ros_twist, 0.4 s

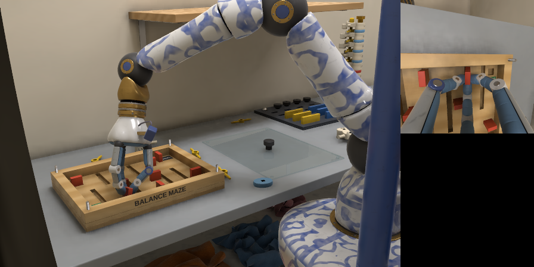R 335 438 43, -26 28 -93, 48 87 13, 5, tips 0 -11 146, 10 7 146, -7 4 146. Base. Camera -449 739 433, 81 -50 -32, -54 -84 -3

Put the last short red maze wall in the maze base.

twist: {linear: {x: 0.004, y: -0.001, z: -0.006}, angular: {x: -0.14, y: -0.11, z: 0.00}}
gripper: {position: 0.000}
thumb: {thumb_x: 0.000, thumb_y: 0.000, thumb_z: 0.000}
index: {index_x: 0.000, index_y: 0.000, index_z: 0.000}
middle: {middle_x: 0.000, middle_y: 0.000, middle_z: 0.000}
cmd_vel: {linear: {x: 0.000, y: 0.000}, angular: {z: 0.000}}
